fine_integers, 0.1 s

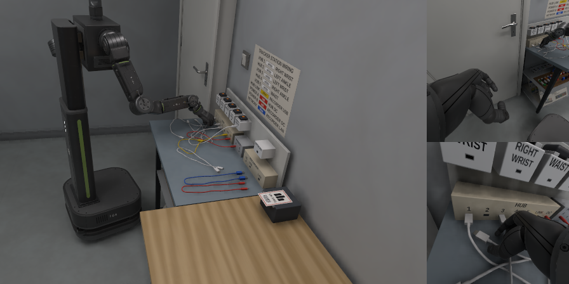R 557 -352 13, 30 26 -92, 65 -76 0, 14, tips 13 21 105, 13 58 106, 6 37 62, -8 35 54, -18 33 49. L 272 317 180, -14 -51 -85, -97 26 0, 15, tips 14 -20 90, 14 -58 91, 6 -37 62, -8 -34 56, -18 -33 50. Base. Camera -400 -1719 843, 52 70 -49, 83 -54 10
55685,-35250,1326,-27601,-10268,-5715,1357,1277,2102,10461,1275,5756,10551,554,3682,6221,-833,3469,5398,-1818,3294,4909,27229,31652,18019,16197,-21140,4629,1461,1449,-2032,9008,1412,-5815,9129,557,-3690,6196,-821,-3389,5606,-1758,-3261,4971,0,0,0

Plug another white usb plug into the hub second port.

55888,-35095,1284,-27434,-10210,-6125,1571,1300,1952,10453,1259,5893,10549,551,3682,6238,-833,3369,5498,-1798,3293,4918,27225,31675,18010,16193,-21132,4630,1456,1454,-2039,9002,1433,-5883,9197,558,-3703,6127,-825,-3395,5585,-1781,-3303,4963,3,-3,5
